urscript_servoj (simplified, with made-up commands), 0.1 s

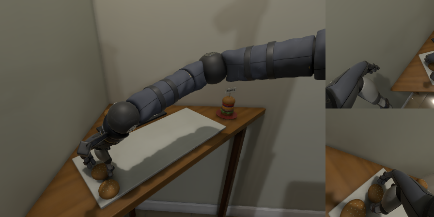R joints 74 16 -93 80 -141 71 -99, 630 -21 33, 0 0 -100, 99 -10 0, 63, tips 15 7 125, 24 83 125, 6 86 126, -10 40 66, -22 39 59. L joints 83 45 -52 101 61 -98 44, 586 229 325, 0 0 -100, -100 0 0, 96, tips 15 12 123, 21 -106 124, 4 -106 125, -13 -107 122, -28 -104 102. Torso joints 752. Camera 292 272 443, 36 -80 -47, -91 -40 -1
right: servoj([1.2993, 0.2741, -1.6250, 1.3947, -2.4602, 1.2446, -1.7274])
right: rq_move(89)
right: set_thumb([0.015, 0.007, 0.125])
right: set_index([0.024, 0.083, 0.125])
right: set_middle([0.006, 0.086, 0.126])
right: set_ring([-0.010, 0.040, 0.066])
right: set_little([-0.022, 0.039, 0.059])
left: servoj([1.4410, 0.7783, -0.9142, 1.7644, 1.0646, -1.7126, 0.7695])
left: rq_move(0)
left: set_thumb([0.015, 0.012, 0.123])
left: set_index([0.021, -0.106, 0.124])
left: set_middle([0.004, -0.106, 0.125])
left: set_ring([-0.013, -0.107, 0.122])
left: set_little([-0.028, -0.104, 0.102])
set_torso([0.752])

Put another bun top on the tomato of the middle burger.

right: servoj([1.2888, 0.2716, -1.6281, 1.3871, -2.4729, 1.2345, -1.7130])
right: rq_move(141)
right: set_thumb([0.015, 0.017, 0.125])
right: set_index([0.024, 0.071, 0.125])
right: set_middle([0.006, 0.073, 0.126])
right: set_little([-0.021, 0.039, 0.059])
left: servoj([1.4408, 0.7792, -0.9138, 1.7653, 1.0650, -1.7126, 0.7696])
